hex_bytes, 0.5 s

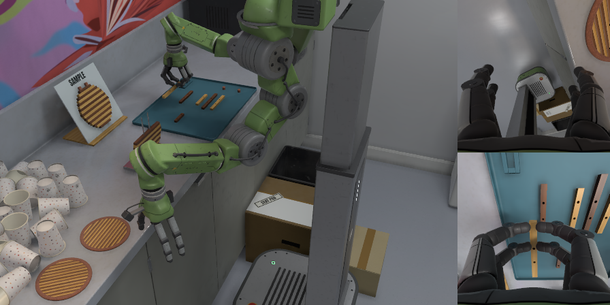R -233 869 1784, 0 100 1, 92 1 -40, 6, tips 18 -12 130, 18 11 130, -18 11 131, -18 -12 131. L -205 897 930, 0 100 0, -60 0 80, 126, tips 18 74 147, 18 -74 147, -18 -74 147, -18 74 147. Base. Camera 940, -2 56 83, 100 3 0

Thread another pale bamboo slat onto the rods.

28B923567800800800FFF80081A7F48007E07ED8007E67E68008197E68057FF803800800800000800800800800800800800800800800800800800800800
